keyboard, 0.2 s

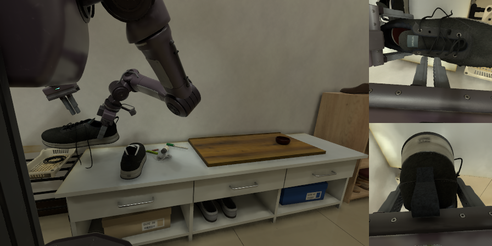R -365 240 752, -47 88 12, 25 26 -93, 81. L -460 147 731, 29 93 21, -93 33 -15, 10. Base. Camera 808, 1 25 97, 100 -2 0

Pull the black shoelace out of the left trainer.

R> x10 L> a2 f15 s16 i5 q5 z4
